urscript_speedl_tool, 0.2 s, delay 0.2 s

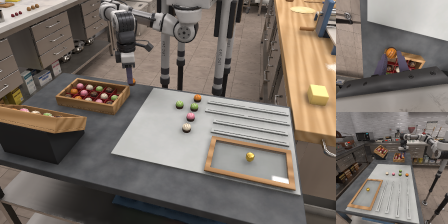R -151 508 925, 0 100 1, 16 1 -99, 27. Base. Camera 603, 0 59 81, 100 0 0

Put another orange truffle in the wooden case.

speedl(in_tool([-0.060, -0.028, 0.038, -0.01, 0.02, -0.37]), a=5)
rq_move(200)
set_base([0.000, 0.000, 0.00])
